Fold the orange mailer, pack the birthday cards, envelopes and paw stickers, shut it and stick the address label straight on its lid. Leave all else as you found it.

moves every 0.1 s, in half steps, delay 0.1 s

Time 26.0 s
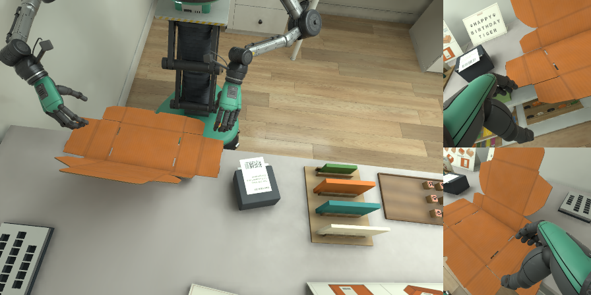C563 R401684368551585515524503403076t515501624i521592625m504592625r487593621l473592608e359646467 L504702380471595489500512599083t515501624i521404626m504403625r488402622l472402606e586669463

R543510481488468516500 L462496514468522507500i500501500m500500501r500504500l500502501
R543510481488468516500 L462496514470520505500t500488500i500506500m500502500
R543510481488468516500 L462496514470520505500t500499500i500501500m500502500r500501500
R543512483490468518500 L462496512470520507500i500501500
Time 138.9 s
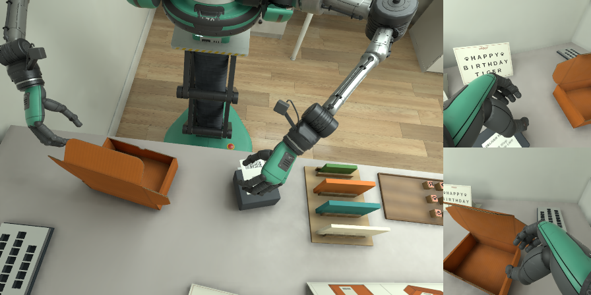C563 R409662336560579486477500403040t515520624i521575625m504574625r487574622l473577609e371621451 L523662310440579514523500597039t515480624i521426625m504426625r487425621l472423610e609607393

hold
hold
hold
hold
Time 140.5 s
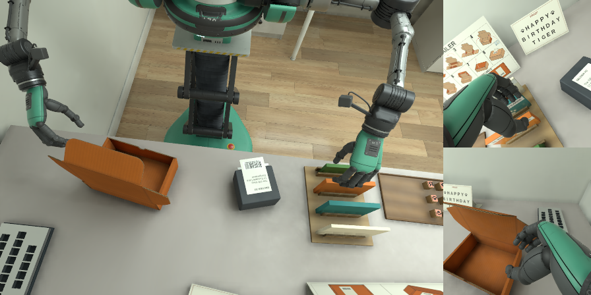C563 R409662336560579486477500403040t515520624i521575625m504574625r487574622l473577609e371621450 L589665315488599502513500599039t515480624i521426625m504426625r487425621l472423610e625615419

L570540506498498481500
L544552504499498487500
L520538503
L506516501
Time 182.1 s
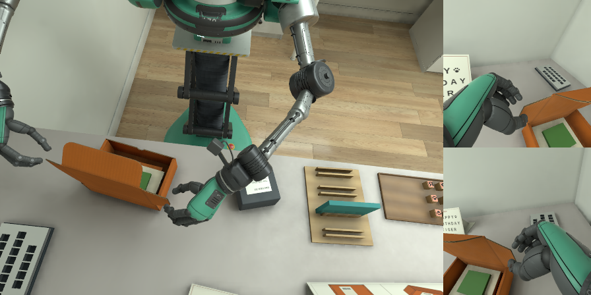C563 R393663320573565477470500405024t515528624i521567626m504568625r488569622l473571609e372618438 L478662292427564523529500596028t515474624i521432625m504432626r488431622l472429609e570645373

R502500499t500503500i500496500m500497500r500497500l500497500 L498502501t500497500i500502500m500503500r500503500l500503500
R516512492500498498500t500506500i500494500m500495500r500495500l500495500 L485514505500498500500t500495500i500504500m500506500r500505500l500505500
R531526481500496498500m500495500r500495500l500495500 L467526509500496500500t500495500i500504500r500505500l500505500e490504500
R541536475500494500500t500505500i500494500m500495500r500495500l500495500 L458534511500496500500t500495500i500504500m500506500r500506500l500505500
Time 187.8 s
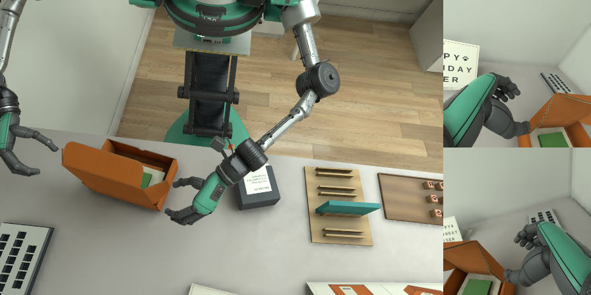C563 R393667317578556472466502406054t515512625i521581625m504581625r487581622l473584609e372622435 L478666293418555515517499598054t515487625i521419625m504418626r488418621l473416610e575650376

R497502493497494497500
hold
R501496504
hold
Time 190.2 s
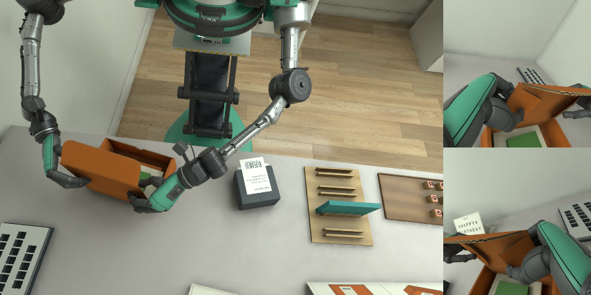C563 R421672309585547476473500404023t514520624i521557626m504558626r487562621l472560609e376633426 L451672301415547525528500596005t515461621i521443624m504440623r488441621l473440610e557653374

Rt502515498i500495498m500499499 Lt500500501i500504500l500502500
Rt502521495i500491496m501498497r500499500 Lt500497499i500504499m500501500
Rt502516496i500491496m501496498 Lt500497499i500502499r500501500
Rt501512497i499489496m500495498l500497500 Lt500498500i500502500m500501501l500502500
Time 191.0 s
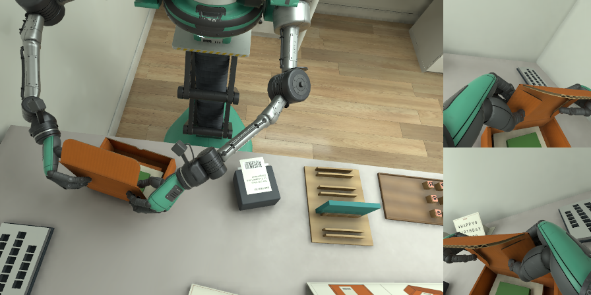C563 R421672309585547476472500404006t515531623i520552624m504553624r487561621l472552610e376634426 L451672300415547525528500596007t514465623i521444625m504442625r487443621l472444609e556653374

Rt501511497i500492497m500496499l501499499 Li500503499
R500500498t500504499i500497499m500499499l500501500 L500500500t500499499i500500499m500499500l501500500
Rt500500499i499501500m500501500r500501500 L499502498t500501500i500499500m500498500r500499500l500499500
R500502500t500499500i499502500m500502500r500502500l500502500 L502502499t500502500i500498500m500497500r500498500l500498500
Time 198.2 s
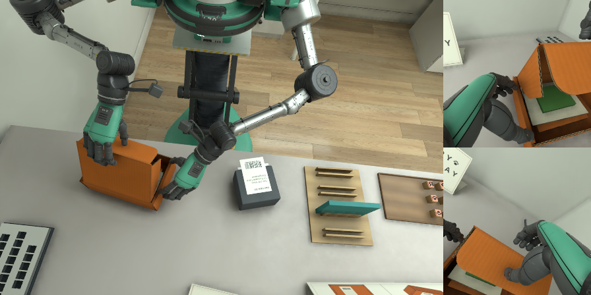C563 R441661322496599488470487406048t515514625i521577625m504578625r487578621l472580609e385625406 L468691318438576518523496597084t515503624i521404626m504404625r487403622l473405607e577654379

R496532489507500497500
R495530486507500497500
R495524488t501502499
Rt502504499
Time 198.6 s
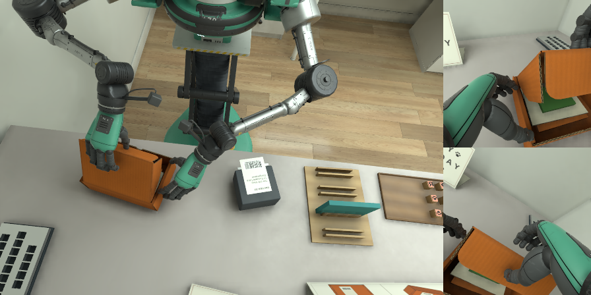C563 R441666321498600493470492405050t514512625i521577625m504578625r487578621l472580609e386627405 L468691318438576519523495597083t515502625i522404625m504404625r487403622l473405607e577653379

Li500501500
R499506496500500500500t501505500
Rt501505500
Rt501505500 Li499501500
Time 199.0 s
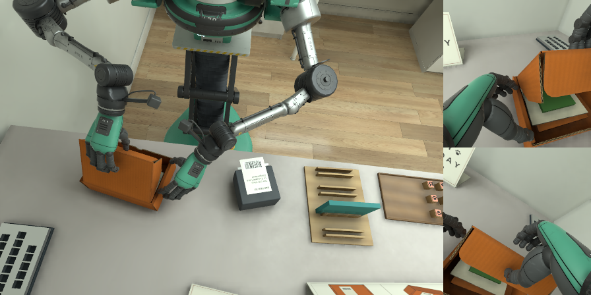C563 R441667321498600493470493405049t515514624i521577625m504578625r487578621l472580609e386627405 L468691318438576519523495597083t515502625i522404625m504404625r487403622l473405607e577653379

Rt501505500
Lt491496499
Rt501505500
R499504498t501501500i500496500m500496500r500496500l500495500
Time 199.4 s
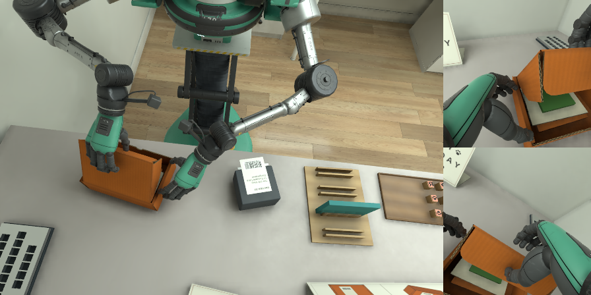C563 R441667321498600493470493405047t515515624i521577625m504578625r487578621l472580609e386627405 L468691318438576519524496597083t514502624i521404625m504404625r487403622l473405607e577653379

R501504502t500499500i500495500m500495500r500495500 Lt492496500i500501501
R502506509498500501500t500501500i500499500m500499500r500494500l500495500e495494505
R503504513t500510500i500498500
R505506515493500503500i500499500r500499500
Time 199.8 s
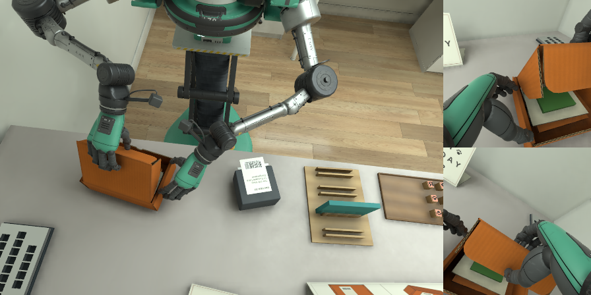C563 R441668322498600492470492405047t515514624i521576626m504576625r487574622l472575609e385627406 L468690318437576518523496597083t514503624i521405626m504404625r487403622l473405607e577654379

R507514522484500506500i500497499m500499499l500499500 Lt493496500
R510524529473500508500i500495499m500496499l500498500
R511528531469500509500i500494499 Li500500499
R510530529469500509500
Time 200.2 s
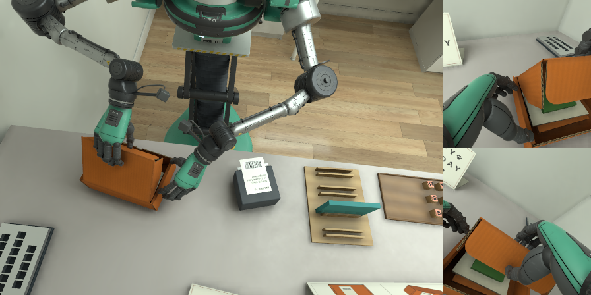C563 R443671326493597479471478407044t515518625i521577625m504577625r487576622l472573609e383628409 L468691318438576519524495597083t514503624i521405626m504404625r487403622l473405607e577654379

R510532527469500511500 Li500499499
R510534525469500511500 Lt493495500
R509536525469500511500 Li500499500
R507538522469500509500
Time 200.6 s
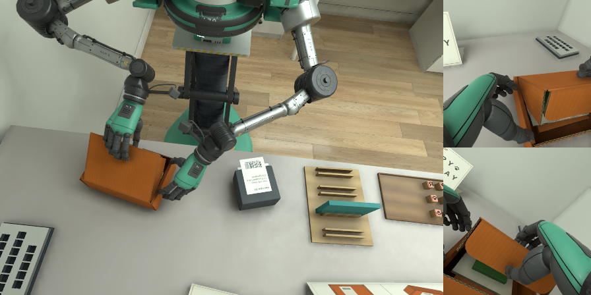C563 R444676331486590458473455415043t515518625i521576625m504576625r487575622l472573609e382633413 L468691318438576519524495597083t514503624i521404625m504404625r487403622l473405607e577654378

R508538520469500509500
R506534516473500508500e508524500 Lt494495500
R504520507485500505500
hold
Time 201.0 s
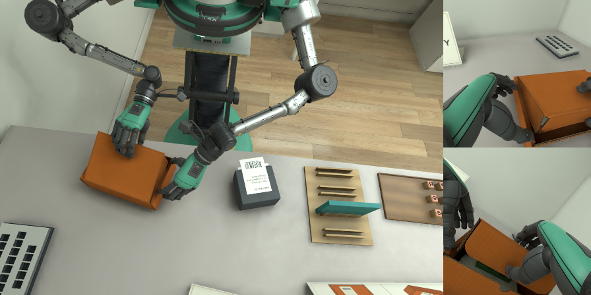C563 R445683334481578441476438425042t515519625i521576625m504576625r487575622l472573609e383640414 L468691318438576519524495597083t515502624i521404625m504404625r487403622l473405607e577654378

Rt501507499i500495500m500497500r501497499l500499500
hold
R501508502498500501500t501504500i500497500m500498500r500499500 Lt498494500i500505500m500505500r500504500l500504502
R504522511493504503500t500501500i500500499m500500499r499501500l500501500 Lt500489500i500511500m500510500r500510500l500510502
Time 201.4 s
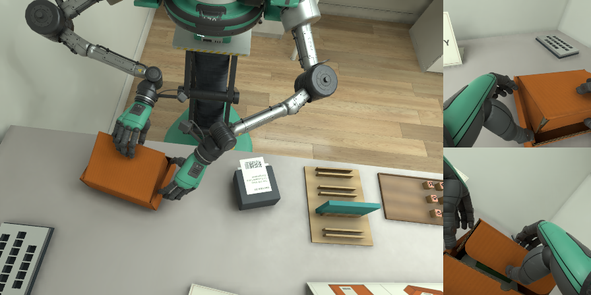C563 R445683335481578440476437426041t515519625i521575626m504576625r488574621l472572609e383640414 L468691318438576519524495597083t515502624i521404625m504405625r487403622l473405607e577653379

R508530518t500499500i500501500m500501500r499502500l500502500 L502506500496502499500t500487500i500513500m500512500r500512500l500511502
R508522520509504496500t500499500i500501500m500502500r500502500l500503500 L510490502498506500500t499486500i500513500m500512500r500512500
R504512517525502491500t500498500i500501500m500501500r500502500 L521474499498508500500t498486500i500506500m500505500r500506500l500505500
R505508515535500490500r500501500 L535462492t499495500i500505500m500505500r500505500
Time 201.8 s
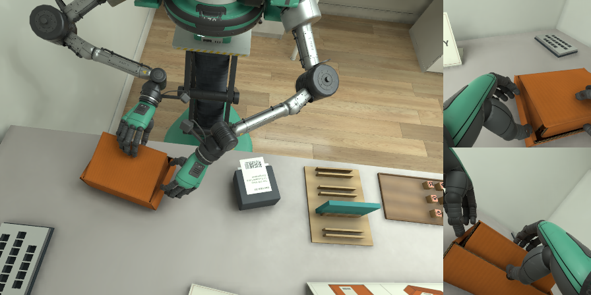C563 R447687338480579442474438426043t514521624i521579626m504579626r487577622l472574609e384643413 L470690318439576521526495596057t516491624i521419625m504419625r487417622l473416609e578653379

R505506515538500488500l500501500 L544458486t500496500r500504500
R505504515538500488500t500491501i500498500 L551458483t500497500i500502500m500501500r500503500
R505506514536500488500 L551458483t501481498i500509499m500505499e534474504
R505512514536500486500t500499500m500497499 L549460483t500498500i500501500m500501500e534474504
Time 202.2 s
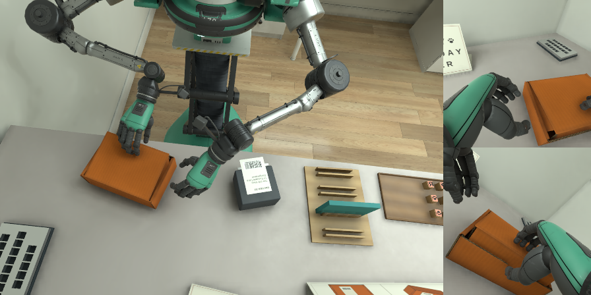C563 R448688342487592463470461413049t514516625i521579625m504581626r487578622l472575609e383640414 L479682316439577521528496596048t515485624i521422625m504421625r487421622l473419609e584649379

R504518511536500486500e497482495 L542468487i500498500
R501522504533500489500m500496499 L525480491t499508501
R499518498527500492500i500499500
R498518500516500494500m500499500
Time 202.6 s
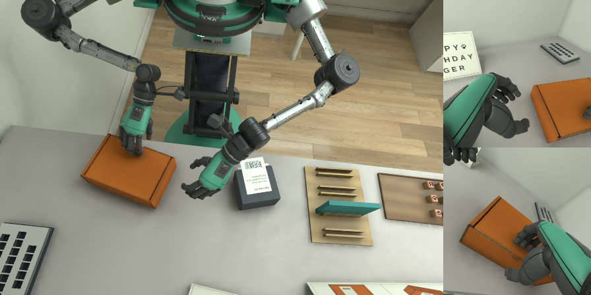C563 R449692344495599486468485407048t514515625i521578625m504578625r487578622l472575609e383637413 L486676313439577521528496596046t515483624i521422625m504423625r487422622l473419609e589645380

R500520502509500496500
Rm500500501
hold
Ri500498500
hold
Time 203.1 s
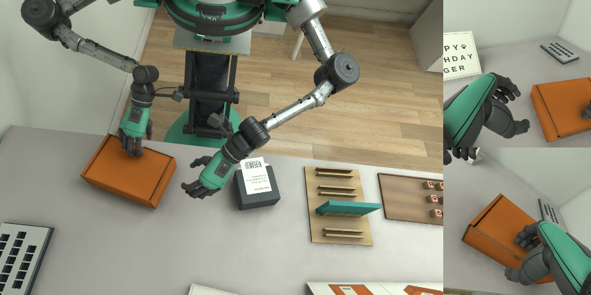C563 R449692344497599489467489406047t514516625i521578625m504577624r487578622l472575609e383636413 L486676314439577521528496596047t515484624i521422625m504423625r487422622l473419609e589645380

Ri501498500
hold
Rm501501502 L497502495
R500520502i501497501
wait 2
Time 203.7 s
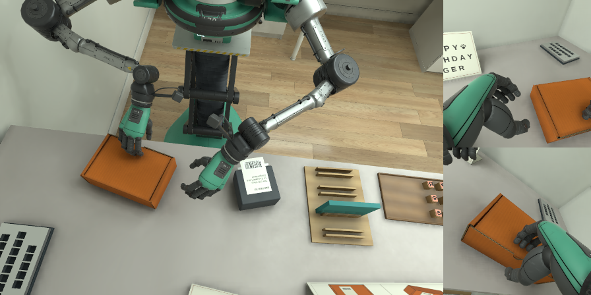C563 R449692344497599489467488406047t514516625i521578625m504577624r487578622l472575609e383637413 L486676313439577521528496596047t515484624i521422625m504423625r487422622l473419609e589645380

hold
R495496497507494497500t501505500i500494500m500496501r501495500l501495500
R486474490507490496500t501506500
R469458476504484493500i500494500m500495500r500495500l500495500
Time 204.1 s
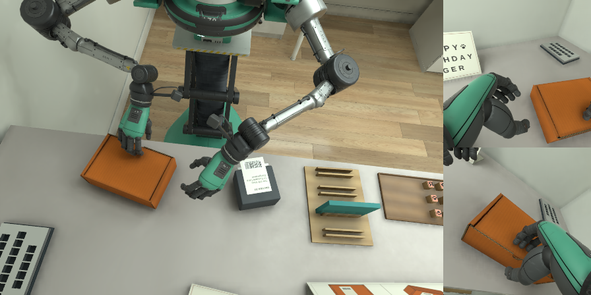C563 R448691344498600491469491405042t515518625i521574626m504575626r487575622l472573609e382636413 L486676313439577521528496596047t515484624i521422625m504423625r487422622l473419609e589645380

R456452469500476490500t500506500i500494500m500494500r500495500l500495500 L500498500
R443458462499470487500t500505500i500494500m500494500r500495500l500495500
R436464456499466485500t500505500i500493500m500494500r500495500l500495500
R432468449497464485500t500506500i500494500m500494500r500495500l500495500
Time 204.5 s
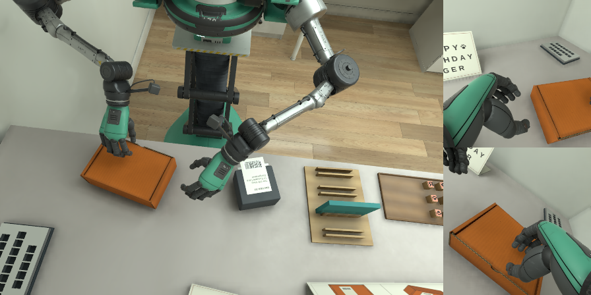C563 R439683337506599492486493401028t515524625i521567626m504568626r488569622l473566609e377630422 L486676313439577521528496596047t515484624i521422625m504423625r487422622l473419609e589645380

R432468449497464485500t500506500i500493500m500494500r500495500l500495500
R432468449497464485500t500506500i500493500m500494500r500495500l500495500
R437470452497466487500t500506499i500493499m500494499r500495500l500495500
R458480469498478491500t500506499i500493499m500494499r500495500l500495500
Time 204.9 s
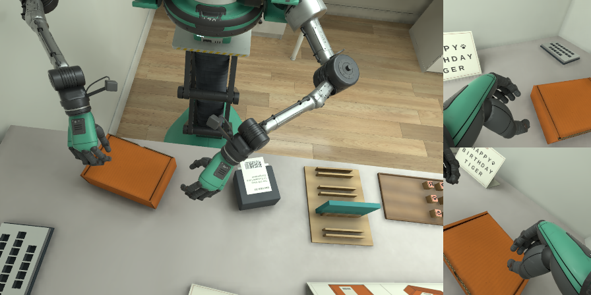C563 R428677328517598495507493401015t515530625i521560626m504562626r488563622l472561609e374626429 L486676313439577521528496596047t515484624i521422625m504423625r487422622l473419609e589645380

R484492488t500505500i500494500m500494500r500495500l500495500
R500500500500498500500m500495500r500495500l500495500
Rt500504500i500497500m500495500r500495500
Rt500505500m500496500r500495500
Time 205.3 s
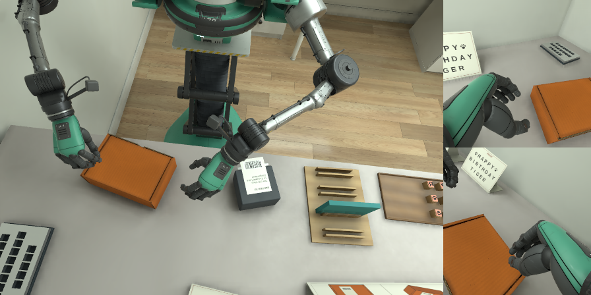C563 R422674324522597495517492402001t515537625i521552626m504554625r487556622l472554609e374626428 L486676313439577521528496596047t515484624i521422625m504423625r487422622l473419609e589645380

Rt500505500r500495500 B497495500
Rt500501500i500498500m500499500 B492485500
Rt500508497i499495498m500497499 B487475501
Rt501515494i499491496m500496498 B483467501
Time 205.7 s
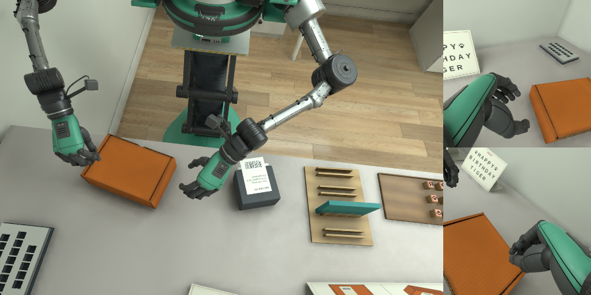C563 R420675325521598496517492402000t515540625i522552626m504551625r487551622l472553609e372626429 L483677314439576521528496596047t515484624i521422625m504423625r487422622l473419609e587645381

Rt502516494i499492497m500496498 B481463500
Rt501507498i500497499m500499500 B480463500
R502500500t501502499i500501500m500501500 B483468500
R506500499500500500500 B487475501
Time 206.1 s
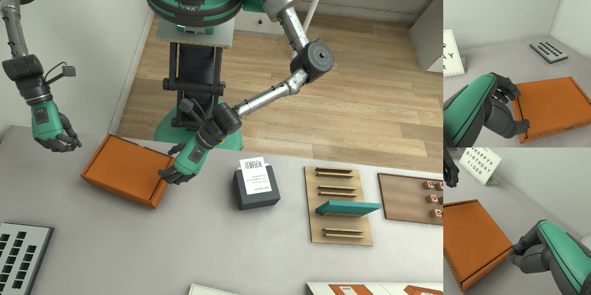C563 R405675335522597495517491402000t514541624i521549625m504549625r487551622l472553609e358626438 L468676324439577521528496596047t515484624i521422625m504423625r487422622l473419609e573645390

B493485500
R505500495t501505499
Rm500499500
hold
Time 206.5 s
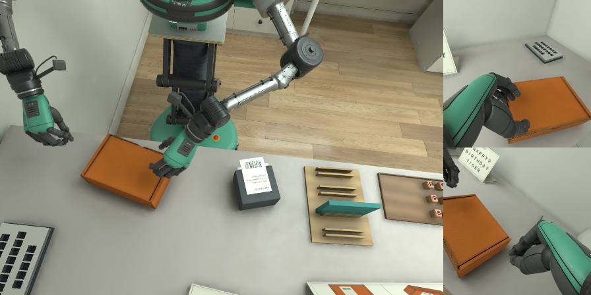C563 R400675338522597495517491402000t514540624i521549625m504550625r487551622l472553609e352626442 L463676327439577520528496596047t515484624i521422625m504423625r487422622l473419609e566645394

Rt501504499
Rt501503499i500501500
Rm500501500
Rm500501500
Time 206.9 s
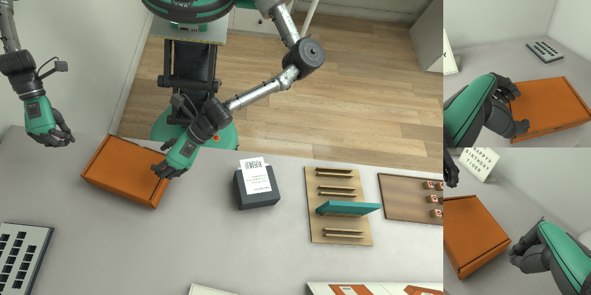C563 R400675338522597495517491402000t514540625i521549625m504549625r487551622l472553609e352626442 L463676327439577521528496596047t515484624i521422625m504423625r487422622l473419609e567645394

Rm500500499
Rt501504498m500499500
hold
hold
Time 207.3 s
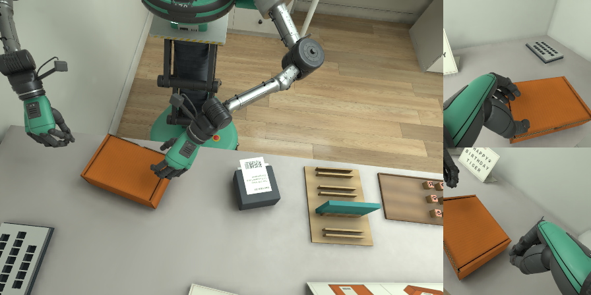C563 R400675338522597495517492402000t514540624i521549625m504550625r487551622l472553609e352626442 L463676327439577521528496596047t515484624i521422625m504423625r487422622l473419609e566645394

Lt500503500i500497501m500498500r500501500
Ri501501500 Lt500511501i501488502m500492501r500512496l500506500
Lt500520500i502482501m501482501r501531480l503523493
Lt500523498i502477498m502476500r502535459l506540474
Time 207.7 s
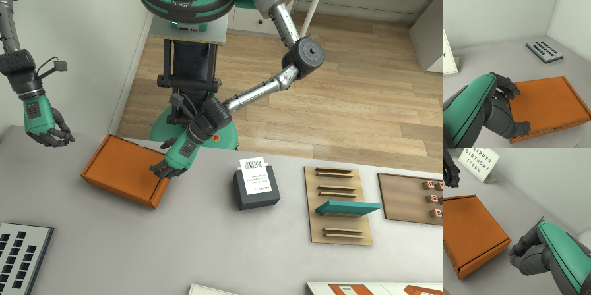C563 R400675338522597495517492402000t514540624i521549625m504549625r487551622l472553609e352626442 L463676327439577521528496596054t515488625i521417626m504420625r487425621l473421609e567645394

Lt500518498m502480499r503524455l505533458
Li501491498r502508469l502516460
hold
Lr500500494l501501494
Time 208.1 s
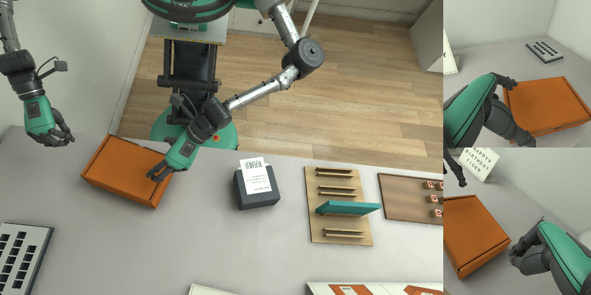C563 R400675338522597495517492402000t514540624i522548625m504549625r487551622l472553609e352626442 L463676327439577521528496596096t515512623i523394624m506395625r490460571l478461564e567645394

R502500499t500504499i500502500 L504500501498498500500t500493502i500502501m500502500r500499496l501500497
R527500484 L533502508488492497500t500487501i500508501m500508500
R553498467 L566504518477484494500t500485501i500512501m500512500
R572498458 L587504525471480493500t500489500i500512500m500512500
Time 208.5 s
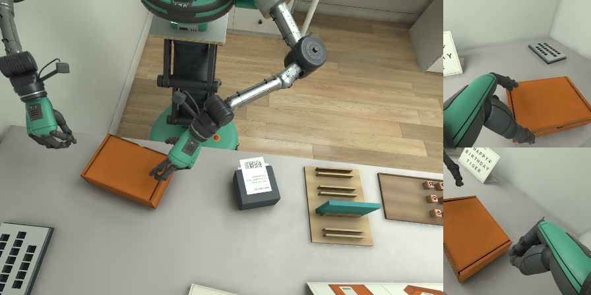C563 R402675337522597495517492402000t514540624i522548625m504549625r487551622l472553609e352626440 L465677327439578517526499597094t515506625i523398625m506397625r490460566l479461560e569645396

R574498456 L589502525470478495500t500489500i500511500m500512500
R574498456 L587504525468478494500t500488500i500511500m500512500
R568498457 L584506526469478493500t500488500i500511500m500512500
R546498472 L584504526469480493500t500489500i500511500m500512500
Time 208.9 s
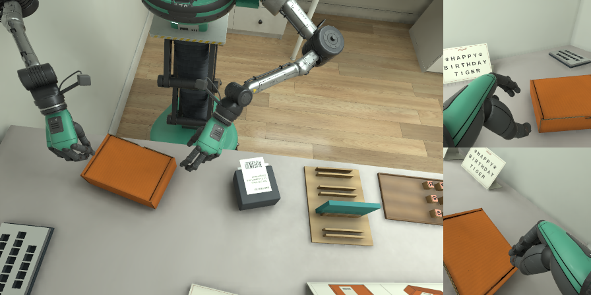C563 R419675327522597496517492402000t514540624i522548625m504549625r487551622l472553609e358629427 L485678332443581487509522597058t515488625i523416626m506415625r490460566l479461559e584645409

L585504524469480493500t500491500i500512500m500512500
L585506524468478495500t500499500i500502500m500502500
R500498502 L585506524468478495500t501486497i500507499m500507498r500500498l500499498
R500500500 L585506524469478493500t500498500i500504500m500504500r499500500l500499500
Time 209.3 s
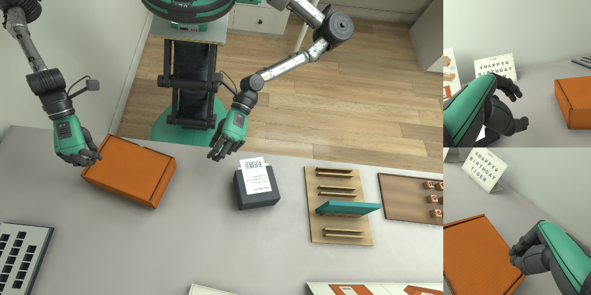C563 R422675324522598495517492402000t514540624i522548625m504549625r487551622l472553609e362630422 L503679336450578462496542591040t515480625i523425626m506425625r490460566l479461559e595644425

L585506522469478493500t501494499i500505499m500504499
L583506522469478493500t501483495i499511497m500510497r500500498l500500499
L583506522466478494500t500502500i501500500m500500501r500500501l500501501
L583506522466478494500i501497501r500500501
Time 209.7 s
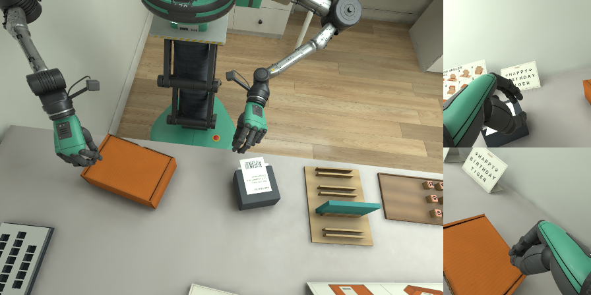C563 R423675324522597495517491402000t514540624i522548625m504549625r487551622l472553609e362630422 L519680339460571442486558580022t516470623i523433624m506432624r490460565l479460559e601639437

L582506520468480495500m500495502
L557504512479486495500
hold
L504502499
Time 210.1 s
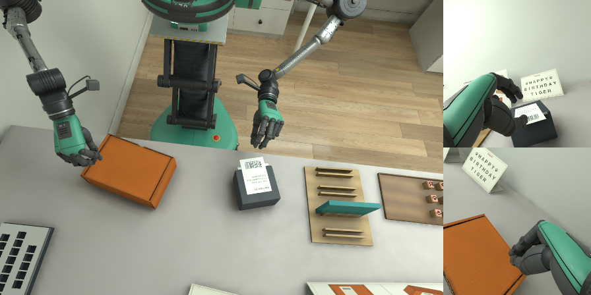C563 R423675324522597495517491402000t514540624i522548625m504549625r487551622l472553609e362630422 L534680343471558424479573565031t515476624i524430625m506430625r490460566l478461560e603632442

hold
hold
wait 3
L500498502
L499498504
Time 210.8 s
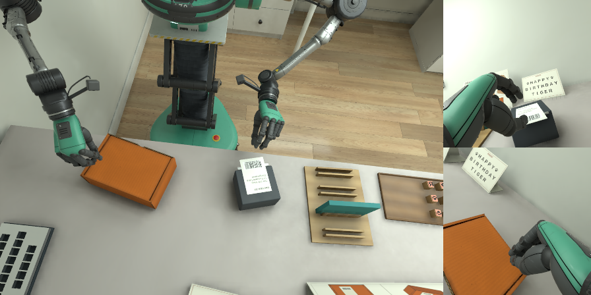C563 R423675324522597495517491402000t514540624i522548625m504549625r487551622l472553609e362630422 L535681343472558424479574564031t515476624i524430625m506430625r490460566l478461560e603633442

hold
hold
hold
L503512505496500499500
L505526512490502500500
